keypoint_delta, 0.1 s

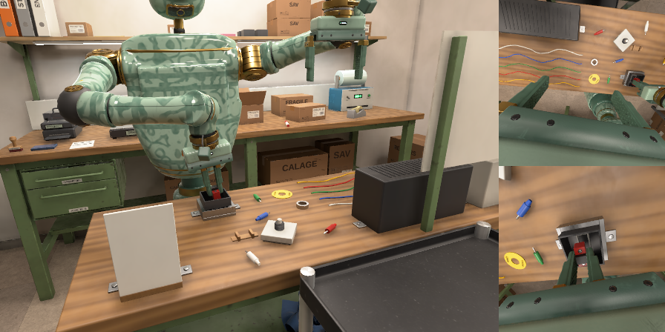R -100 298 719, 9 99 11, -94 12 -33, 17. L 197 26 730, 0 100 0, -98 0 -20, 110. Camera 361, -1 32 95, 100 3 0

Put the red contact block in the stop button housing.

R500519500485503494516499505
